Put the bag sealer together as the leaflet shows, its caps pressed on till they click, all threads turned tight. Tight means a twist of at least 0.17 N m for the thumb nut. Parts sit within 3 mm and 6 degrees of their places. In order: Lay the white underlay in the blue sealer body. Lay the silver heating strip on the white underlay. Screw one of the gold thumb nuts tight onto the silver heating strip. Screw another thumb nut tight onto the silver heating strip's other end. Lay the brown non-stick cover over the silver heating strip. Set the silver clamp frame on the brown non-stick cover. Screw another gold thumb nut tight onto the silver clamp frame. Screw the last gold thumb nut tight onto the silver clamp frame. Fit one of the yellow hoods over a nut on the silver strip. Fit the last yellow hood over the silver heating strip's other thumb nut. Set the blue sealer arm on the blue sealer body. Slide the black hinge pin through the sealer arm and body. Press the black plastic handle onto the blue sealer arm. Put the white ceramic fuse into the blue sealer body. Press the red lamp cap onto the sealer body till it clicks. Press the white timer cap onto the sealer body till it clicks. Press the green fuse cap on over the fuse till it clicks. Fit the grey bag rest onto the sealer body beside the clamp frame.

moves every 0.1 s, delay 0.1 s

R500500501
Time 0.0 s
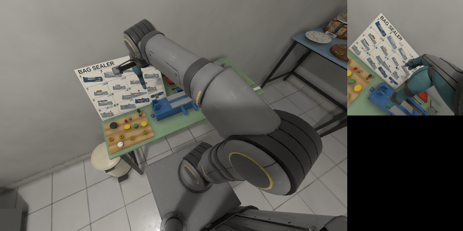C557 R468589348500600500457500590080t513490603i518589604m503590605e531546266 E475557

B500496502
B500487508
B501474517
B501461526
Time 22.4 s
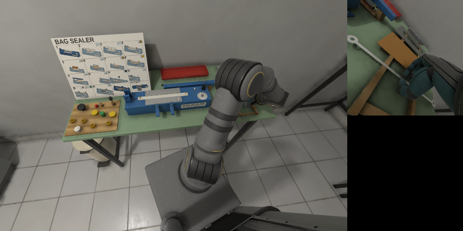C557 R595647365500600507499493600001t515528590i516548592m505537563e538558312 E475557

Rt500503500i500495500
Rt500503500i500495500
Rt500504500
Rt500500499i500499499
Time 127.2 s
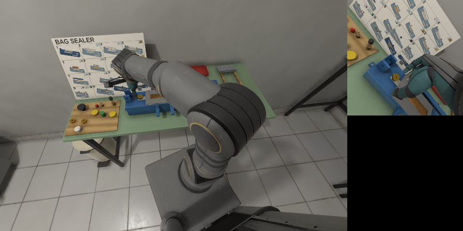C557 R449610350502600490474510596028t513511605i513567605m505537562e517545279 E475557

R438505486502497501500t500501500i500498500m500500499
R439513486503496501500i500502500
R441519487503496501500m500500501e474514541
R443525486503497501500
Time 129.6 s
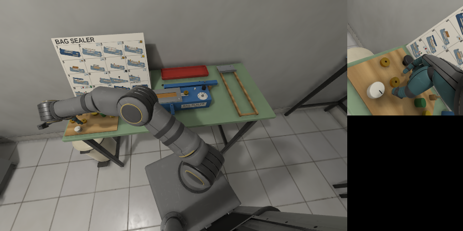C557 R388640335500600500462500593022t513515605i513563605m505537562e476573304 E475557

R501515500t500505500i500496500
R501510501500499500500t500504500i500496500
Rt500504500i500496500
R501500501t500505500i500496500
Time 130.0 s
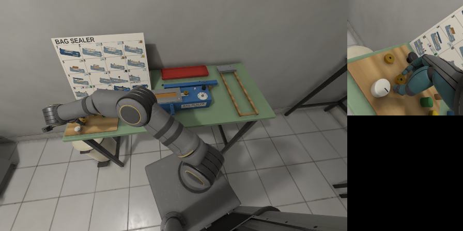C557 R388645335500600500462500592015t513520605i513559605m505537562e476574304 E475557

Rt499505500i499496500
Rt499505500i499496500
Rt500500499i500498500
Rt501504499i501496499
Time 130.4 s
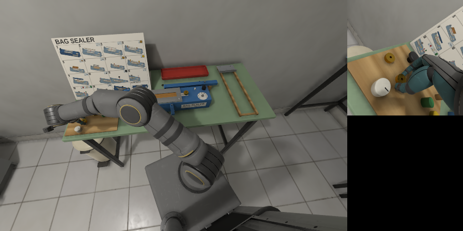C557 R388645335500600500462500592010t512523605i512557606m505537562e476574304 E475557

R501498501t501508498i501492498m500500498
R502490501t501511497i501490497m500500497
R506480501500498500500
R519469504500496500500t501511497i502489497m500500497e523477504
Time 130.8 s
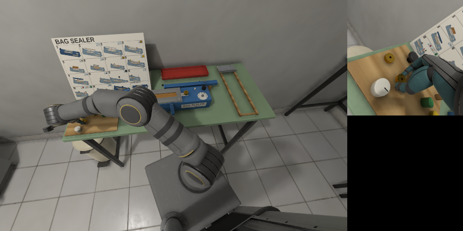C557 R389642335500600500461500592009t513525604i513555605m505537560e477573304 E475557

R534464506500493500500
R547462509500491500500m500500497
R553465510500490500500
R556467511500490500500
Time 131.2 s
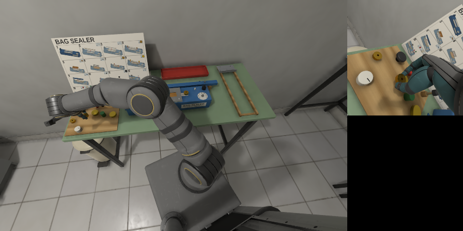C557 R400631337500600500454500589009t513525604i513555605m505537557e492560304 E475557

R557468511499490500500m500500498
R558468511499490499500
R558468511499490499500
R559471511500490499500m500500498
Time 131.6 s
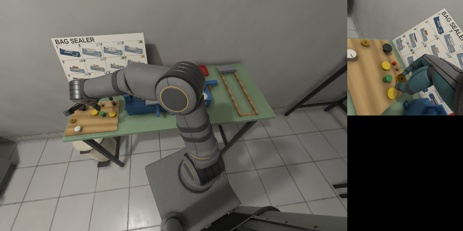C557 R422619341500600500442500582009t513524604i513555605m505537555e509549295 E475557

R561475512500490499500
R562482513500490499500
R563487513499490499500
R563493513499490500500m500501499
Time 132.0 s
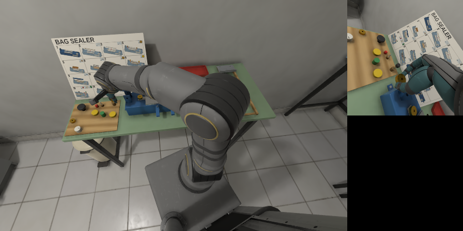C557 R440613345500600500434500575009t513524604i513555605m505537553e516545275 E475557

R564498513500490500500
R565504513500490500500
R564508513500490500500
R564511512499490500500
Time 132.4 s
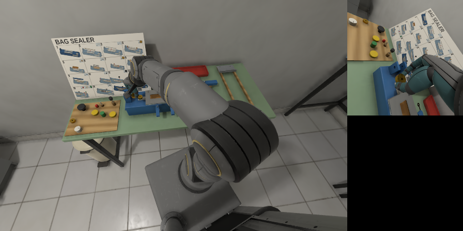C557 R462612349500600500425500567009t513524604i513555605m505538553e520545267 E475557

R563513512500489500500
R563515512500489499500
R563515513500490499500
R562515513500490499500
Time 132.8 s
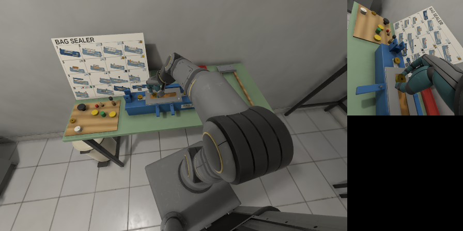C557 R487618354500600500417500555009t513524604i513555605m505538553e523545269 E475557

R559513512500491499500
R547511509500492499500
R534508507499495499500
R518505504499497499500
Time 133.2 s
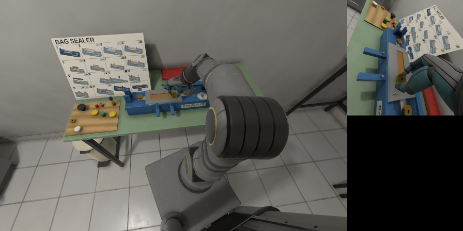C557 R503621357500600501412500548009t513524604i513555605m505538553e524545275 E475557

hold
R502500501
hold
hold
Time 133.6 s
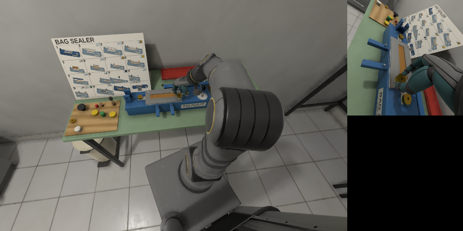C557 R506622358501600500411501546009t513524604i513555605m505538553e524545277 E475557

hold
hold
R499500500
R499501501
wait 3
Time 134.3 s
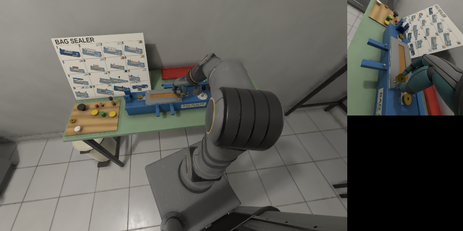C557 R506622358501600500411501546009t513524604i513555605m505538553e524545277 E475557

R500503500500500501500
R500506500501500502500
R500507500
R500505501500500501500
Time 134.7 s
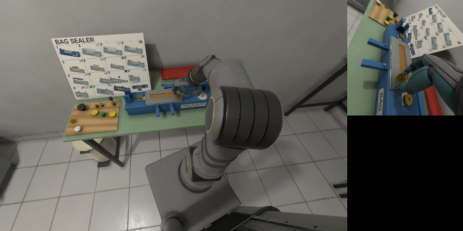C557 R506624358499600501411499546009t513524604i513555605m505538553e524545277 E475557

R500503502
R499503503
R499504502
R500505500500504500500
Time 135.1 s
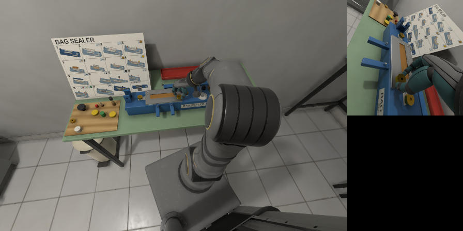C557 R506625358499600500411499546009t513524604i513555605m505538553e524545279 E475557

R501504499500522500500
R500502499500542500500
R500500500499556500500e491503456
R500500500500559500500
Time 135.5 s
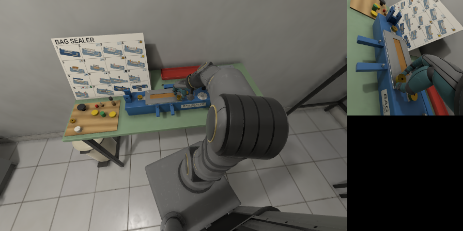C557 R506626358499600500435499576009t512525604i514555605m505538553e523545270 E475557

R500500501500544500500t504510497
R500500501501525500500
hold
hold
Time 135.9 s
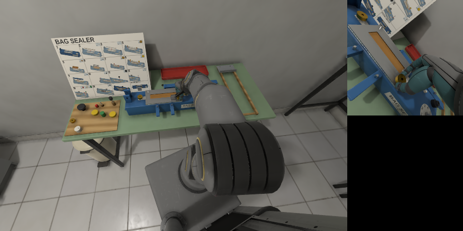C557 R506626358499600501470499595009t513524604i514555605m505538553e519546263 E475557

hold
R492500498t502509498i500491498
R485500495499500499500t501504499i500496499
R486500488499499499500t501500500i501500500
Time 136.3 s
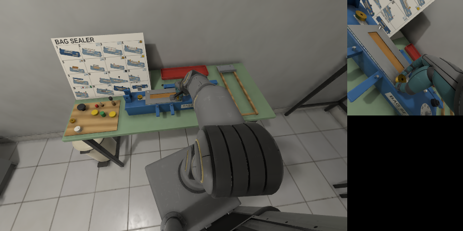C557 R503626357499600500470499595007t513526604i513553605m505538553e518547262 E475557

R494500485t500498500i501501500
R506500490500498500500t499493501i500505501m500499503
R513500500500498500500i499504500m500500505
R516500507500498500500i499503500m500500505
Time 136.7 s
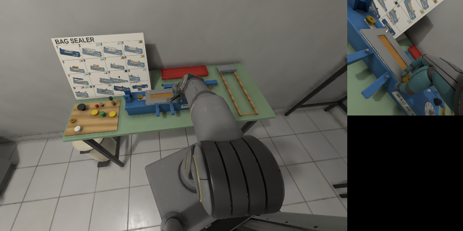C557 R504626354500600500468500595013t513521604i514557605m505537555e518547259 E475557

R519500509500498500500m500500505
R522500507500498500500
R522501506
R510501515500498500500i499491499
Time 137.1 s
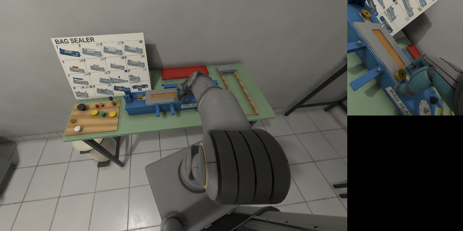C557 R510626356500600500465500594017t512520605i513561605m505537560e520547261 E475557

R496500525i500492499
R487500522500498499500i500498500m500500501
R484500508500498499500i500501500m500500502
R484500496500498500500
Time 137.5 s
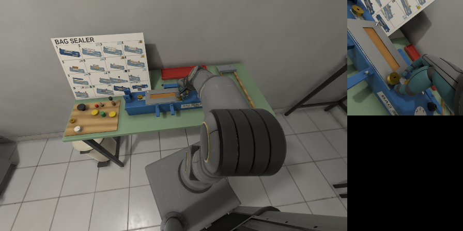C557 R508626362500600500464500593015t511519605i513558605m505537561e521545268 E475557

R483500493i500501500
R480500494500498500500t505502500
R480500494500498500500t507505500
R491500485500498500500t508508499
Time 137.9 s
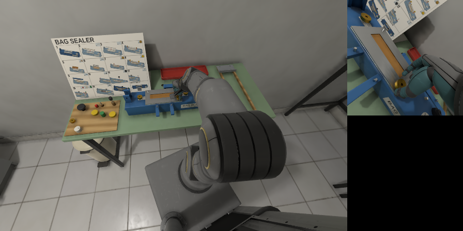C557 R501626359500600500461500592019t512516605i513559605m505537562e520546266 E475557

R505500477500498500500t505509499
R515500481500498500500t501502500
R516500494500498500500t498499500m500500501
R516500506499498500500
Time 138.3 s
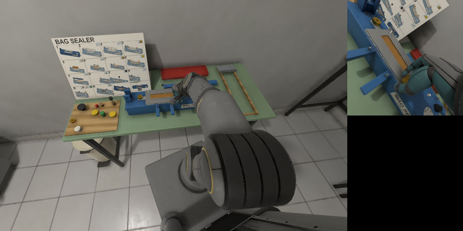C557 R504626354500600501459499591015t514521604i513560605m505537562e521547260 E475557

R518500509499498500500
R522500508
R521501508500499500500i499493499
R508501516500498500500i500490499
